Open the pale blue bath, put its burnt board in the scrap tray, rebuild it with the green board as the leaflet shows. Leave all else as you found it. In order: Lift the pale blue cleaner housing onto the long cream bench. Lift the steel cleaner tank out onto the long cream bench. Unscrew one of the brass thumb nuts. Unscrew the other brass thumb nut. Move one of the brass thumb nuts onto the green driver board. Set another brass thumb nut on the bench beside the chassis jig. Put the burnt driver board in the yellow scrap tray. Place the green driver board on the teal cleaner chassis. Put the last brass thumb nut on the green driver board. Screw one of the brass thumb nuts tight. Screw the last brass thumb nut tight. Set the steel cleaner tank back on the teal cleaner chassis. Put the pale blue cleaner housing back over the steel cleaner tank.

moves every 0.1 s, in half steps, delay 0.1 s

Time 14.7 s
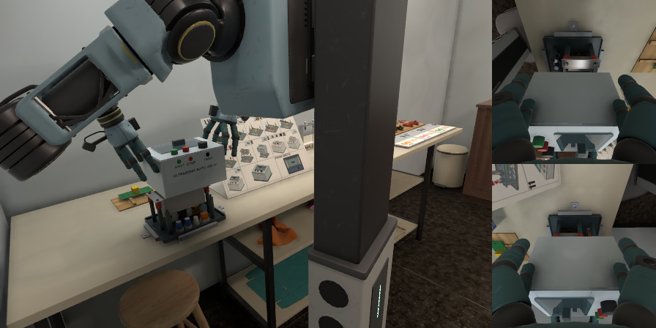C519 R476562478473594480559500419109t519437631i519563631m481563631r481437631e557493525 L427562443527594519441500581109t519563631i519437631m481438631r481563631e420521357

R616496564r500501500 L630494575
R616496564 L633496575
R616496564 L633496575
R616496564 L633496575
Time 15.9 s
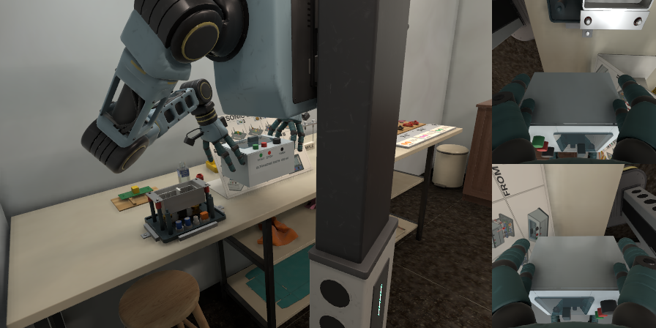C519 R530572506472594480559500419109t519437631i519563631m481563631r481437631e607481497 L481572470526595519441500581109t519563631i519437631m481437631r481563631e436533390

R515592464 L532592475
R508572473r500502500 L523572484
R500552483 L516552493
R496536487 L513536499
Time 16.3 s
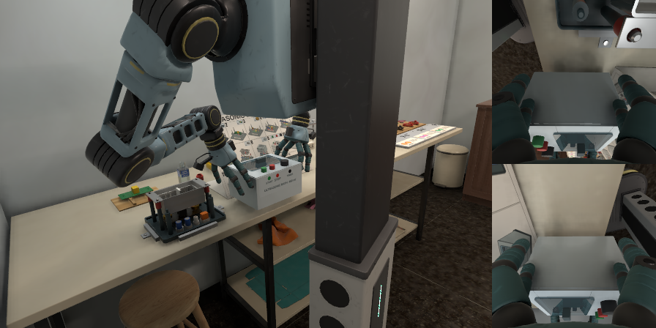C519 R534589501472594480558500419109t519437631i519563631m481563631r481437631e603483503 L485588466527594519441500581109t519563631i519437631m481437631r481563631e439538385

R497522491 L506522497
R503508497 L500508494
R510498504 L492500488
R520494512r500502501e516496488 L481494483
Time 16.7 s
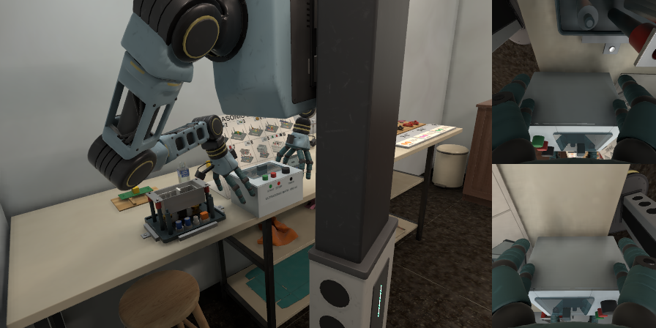C519 R535594501472594480558500419109t519437631i519563631m481563631r481437631e600485506 L486593465527594519442500581109t519563631i519437631m481437631r481563631e440539384

R524494513e516496485 L476494481
Rm500501500r500499500e512498489 L483496485m500501500r500499500
L492498491
hold
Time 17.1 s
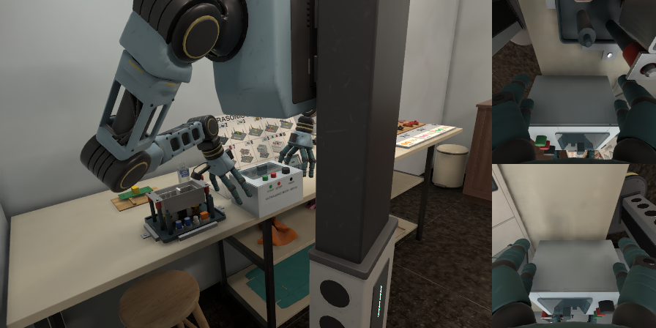C519 R538593503472594480558500419109t519437631i519563631m481563631r481438631e602484504 L483593463527594520441500581109t519563631i519437631m481436631r481564630e438538382

hold
hold
Rm500499500
hold
R502498496 L499498496
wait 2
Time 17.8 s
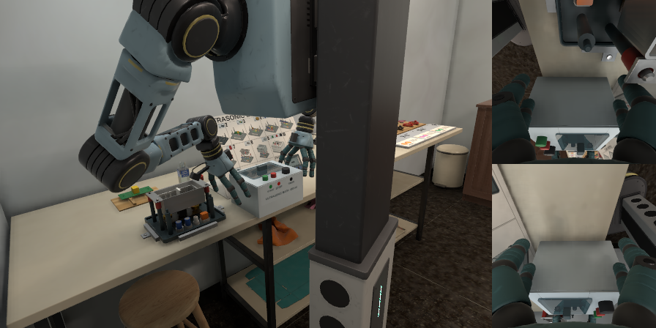C519 R538593503472594480558500419109t519437631i519563631m481563631r481438631e603484503 L482593463527594520441500581109t519563631i519437631m481437631r481563631e438538381

hold
R500484497 L500474497t500495500i500504500m500505500r500494500
R500466497 L500448497
R500448497 L500412497i500504500m500505500
R500434497 L499392496t500496501i500506502m500506502r500493502e483482514
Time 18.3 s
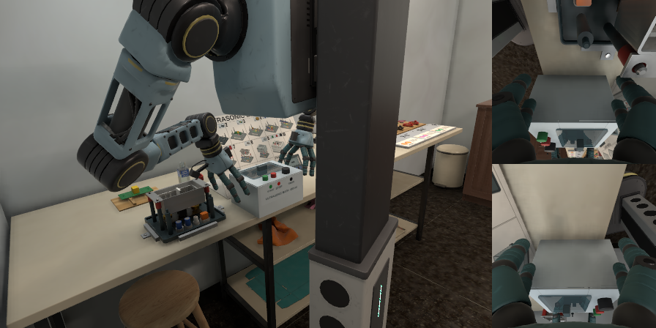C519 R538591503472594480558500419109t519437631i519563631m481563631r481438631e604483502 L482590463527594520441500581103t519559631i519440631m481440631r481559631e437537381

R500422497 L476390495497500506500t500486502i500522503m500522503r500478503
R501414499501500499500e534476446 L449404493491500511500t500496500i500505501m500506501r500493501
R505412509503500497500e534478443 L414436491487500518500t500491501i500514501m500515501r500485501
R514416520506502492500e530480447 L390466489482500522500t500508498i500490497m500489497r500512498
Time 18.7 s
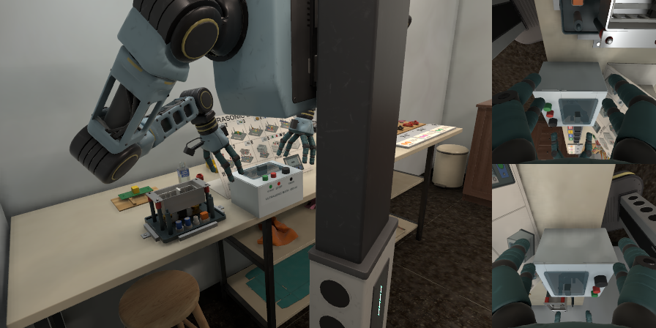C519 R538578503472594480558500419109t519437631i519563631m481563631r481437631e610478492 L478572462524595518441499581081t519550632i519453634m481453634r481545633e432532384

R525430537513504482500e516482465 L373488488480500525500
R533446552519508471500e506488486 L367498488480500528500
R537462559522508465500e496496504 L372510487480500528500
R537472562522508465500 L381522489481500526500t500501500
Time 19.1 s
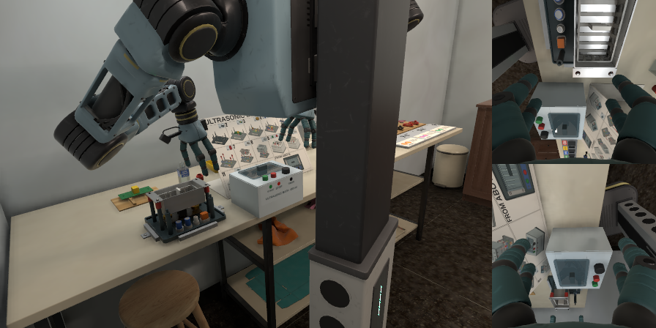C519 R542567509482598488556500417110t519437631i519563631m481563631r481437631e612475488 L457569461511599508441500581095t519556631i519445631m481445631r481556632e426525385

R531480553519508471500 L417542491485500519500m500499500
R527484543516506476500 L452554493
R516490526510504485500 L482544495
R510494513 L496526496
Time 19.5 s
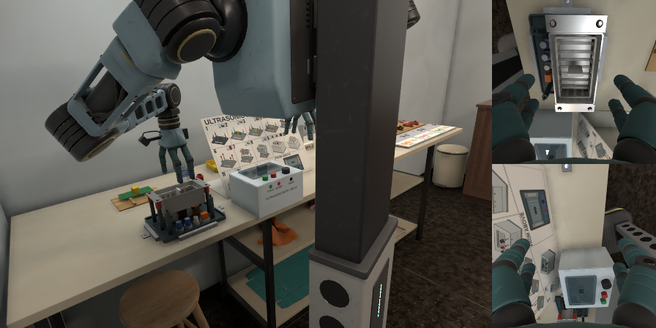C519 R547564518497600498553500415110t519437631i519563631m481563631r481437631e611475490 L444576460501600500441501581097t519557631i519444631m481443631r481557631e426524385

hold
hold
R500498497501500499500
hold
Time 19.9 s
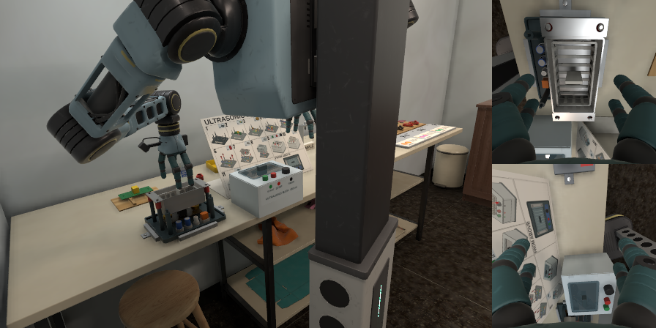C519 R548563520500600499553500415110t519437631i519563631m481563631r481437631e611475491 L444578460500600500441500581097t519557631i519444631m481443631r481557631e426525385

hold
hold
L500524497
L500550497501500501500
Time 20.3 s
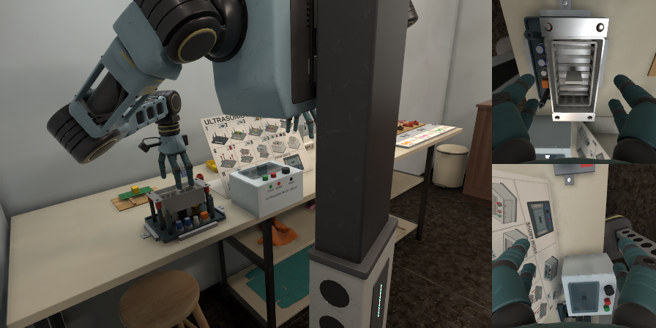C519 R548563520500600500553500415110t519437631i519563631m481563631r481437631e611475491 L444578460500600500441500581097t519557631i519444631m481443631r481557631e426525385

L500564497
L500560497
L500540497
hold
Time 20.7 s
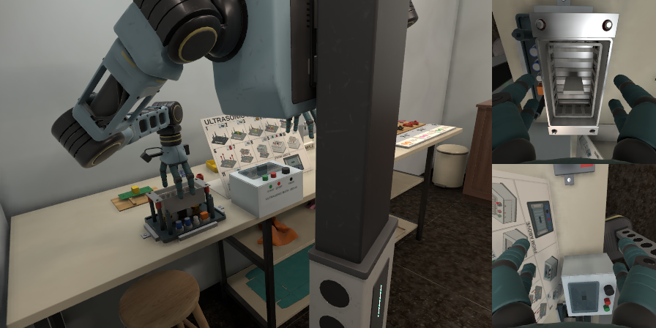C519 R548563520500600500553500415110t519437631i519563631m481563631r481437631e611475491 L444587460500600500441500581097t519557631i519444631m481443631r481557631e428527385

hold
hold
L500500497
hold
Lt500488500i500512500m500512500r500489500
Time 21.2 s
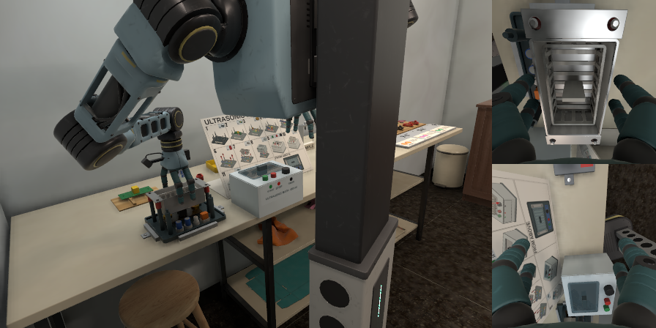C519 R548563520500600500553500415110t519437631i519563631m481563631r481437631e611475491 L444589459500600500441500581097t519557631i519444631m481443631r481557631e428528385

hold
Lt500488500i500512500m500512500r500489500
Lt500489500i500511500m500512500r500489500
Lt500496500i500505500m500505500r500496500
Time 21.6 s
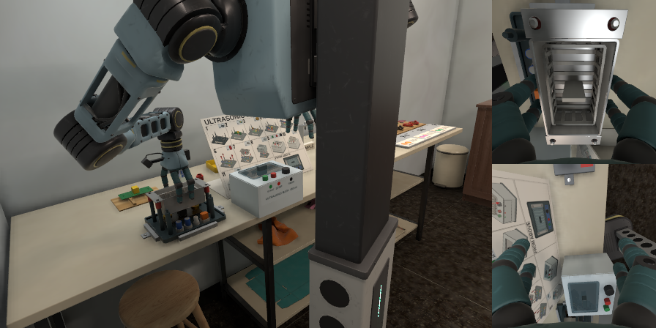C519 R548563520500600500553500415110t519437631i519563631m481563631r481437631e611475491 L444589459500600500441500581076t519546631i519453631m481453631r481547631e428528385

Lt500488500i500519500m500519500r500483500
Lt500479498i500533496m500532496r500470497
Lt500476497i500537494m500537494r500466495
L500494497r500466495
L500488497
L500476497
L500466497
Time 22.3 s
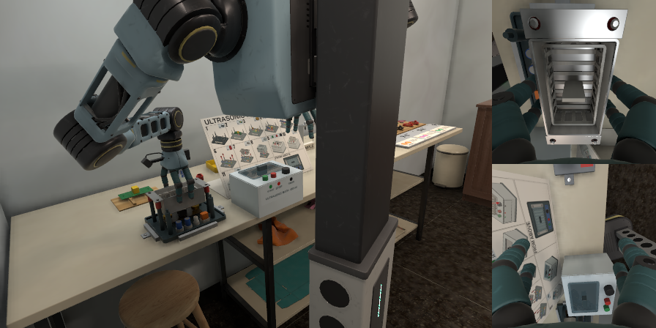C519 R548563520500600500553500415110t519437631i519563631m481563631r481437631e611475491 L443589459500600500441500581073t519544631i519455631m481455631r481545632e428528385

L502452496
L501436499
L501424499
L501418499
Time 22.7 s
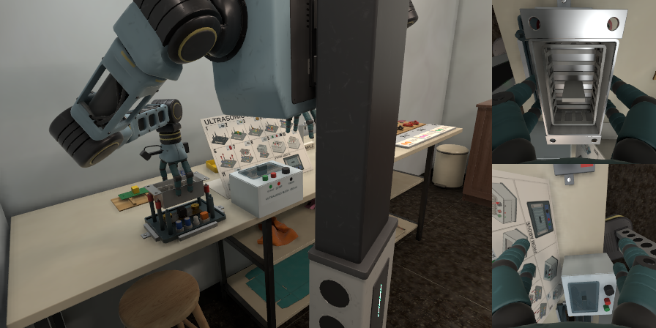C519 R548563520500600500553500415110t519437631i519563631m481563631r481437631e611475491 L444581459500600500441499581073t519544631i519455631m481455631r481545632e426525385

L500430497
L500454497
hold
hold
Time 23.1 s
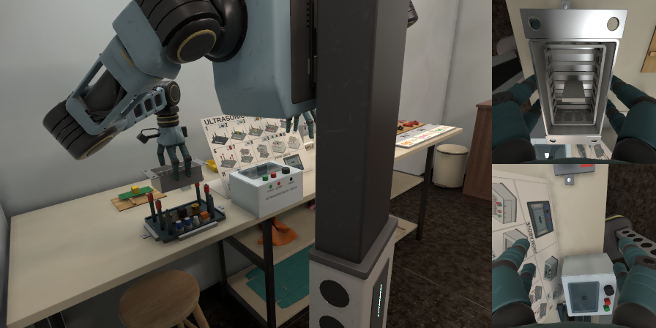C519 R548563520500600500553500415110t519437631i519563631m481563631r481437631e611475491 L444571460500600500441499581073t519544631i519455631m481455631r481545632e424523385

hold
hold
L481498483500496500500
L456496468500492500500
L425496447500486500500
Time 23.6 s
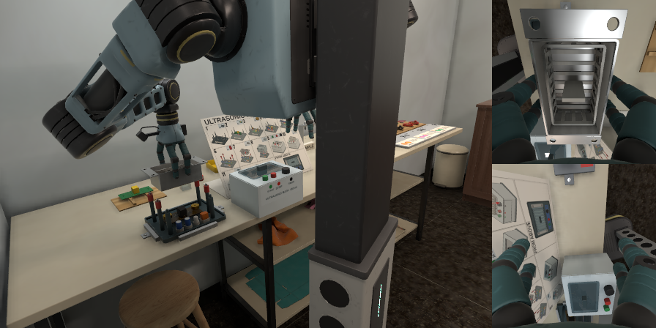C519 R548563520500600500553500415110t519437631i519563631m481563631r481437631e611475491 L443571459500600500441500581073t519544631i519455631m481455631r481545632e424522385

L404496434500482500500
L391496424500478500500
L386496421500476500500
L385496419500476500500
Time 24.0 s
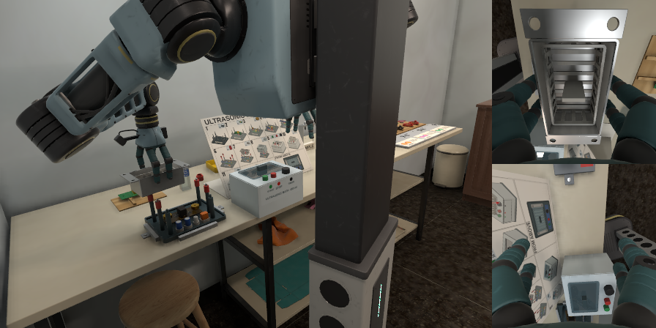C519 R548563519500600500553500415110t519437631i519563631m481563631r481437631e611475491 L427570449500600500433500574073t519544631i519455631m481455631r481545632e419520371

L385496419499478501500
L383496421499478501500
L383500421499478501500
L391518427500478500500
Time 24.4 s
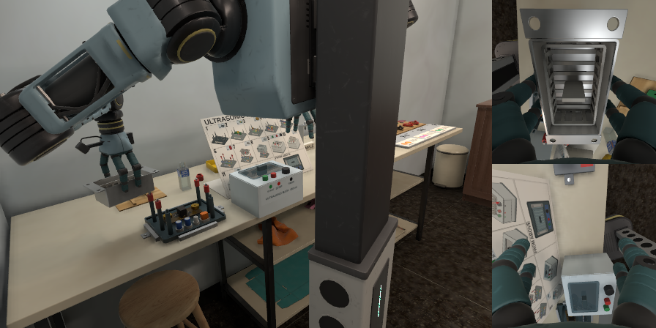C519 R548563520500600500553500415110t519437631i519563631m481563631r481437631e611475491 L408570436500600500424500565073t519544631i519455631m481455631r481545632e417516359

L404544434500480500500
L433580453500486503500
L462606472500492503500
L488616487
